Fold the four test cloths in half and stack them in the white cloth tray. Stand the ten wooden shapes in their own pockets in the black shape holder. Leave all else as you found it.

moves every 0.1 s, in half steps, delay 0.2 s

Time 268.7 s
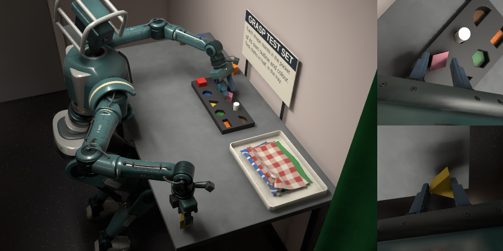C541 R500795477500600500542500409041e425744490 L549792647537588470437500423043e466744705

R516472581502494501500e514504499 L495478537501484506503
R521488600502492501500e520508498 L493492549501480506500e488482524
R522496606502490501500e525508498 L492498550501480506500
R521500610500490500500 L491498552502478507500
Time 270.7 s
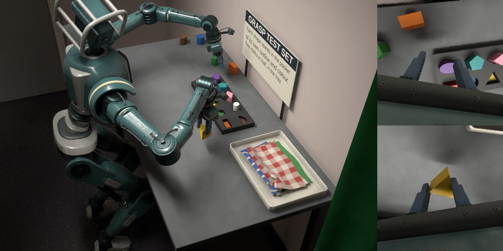C541 R517786579499600499566500425041e490751514 L541785695530595497504495400056e454736723

R521500610501492498500e561486589 L489500551502478507500
R519500609501492498500e550478590 L491502549502478507500e500496503
R521500610500492500500e545484597 L492502550501478506503e493494505
R520500607502490501500e538494601 L491502552501478506500
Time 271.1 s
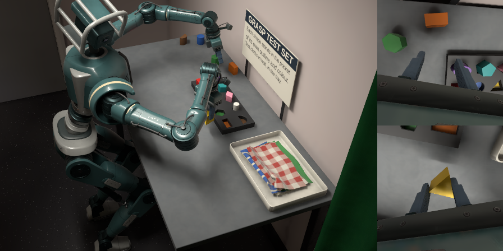C541 R520785602500600499570500429041e503749534 L539785705525597501520496402059e453735724

R520500607501490498500e530494599 L489498551502478507500
R520498607501492498500 L489500548502478507500
R519500603501492498500 L491500549501480506500
R516510591501492498500 L492502548501482506500
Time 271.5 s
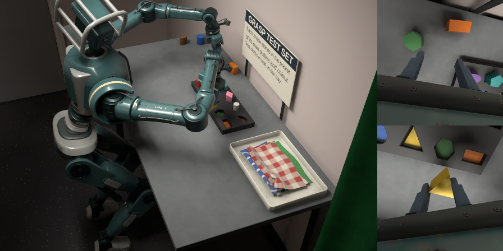C541 R524785625500600499575500433041e510747555 L537785716520598506535498406062e452735725

R514524571501494498500 L492506545501486506503
R510536542 L495508535500492503500
R504542517 L496508527502496501500
R502538501 L496506520
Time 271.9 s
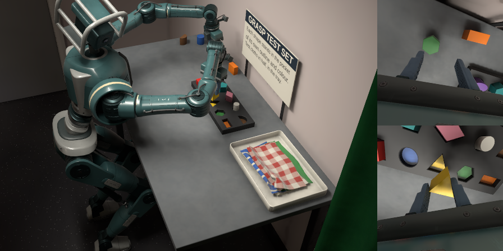C541 R527788642500600499578500437041e510749570 L535786726516598508546500411065e452736726

R501530498 L497504513
R501516498 L499504507
R500506500
L500500500
